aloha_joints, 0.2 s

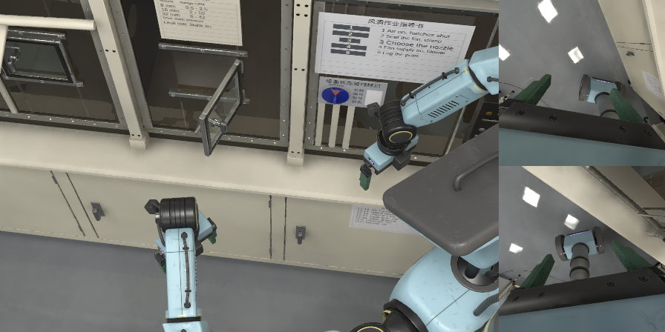R joints 147 9 -145 121 141 -42 58, 343 -97 1055, 0 0 -100, 0 -100 0, 110. L joints 66 57 -53 97 78 -107 34, 460 359 1022, 0 0 -100, 0 -100 0, 110. Torso joints 314. Camera -173 618 2707, 38 -26 -89, -60 -80 -3
[1.149, 0.991, -0.932, 1.688, 1.370, -1.869, 0.595, 1.00, 2.573, 0.152, -2.527, 2.117, 2.469, -0.728, 1.015, 1.00, 0.314]

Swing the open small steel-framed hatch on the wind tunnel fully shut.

[1.156, 0.990, -0.929, 1.689, 1.374, -1.878, 0.596, 1.00, 2.580, 0.158, -2.522, 2.115, 2.474, -0.740, 1.011, 1.00, 0.290]
